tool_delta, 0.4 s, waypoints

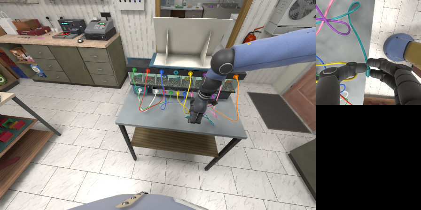R 194 562 422, -13 99 3, -9 2 -100, 2, tips 0 -15 159, 15 6 160, -15 14 161. Base. Camera 706, 0 73 68, 100 0 0

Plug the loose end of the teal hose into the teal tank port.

R458485418506499557498t500514491i500490494m500486493 B500500500
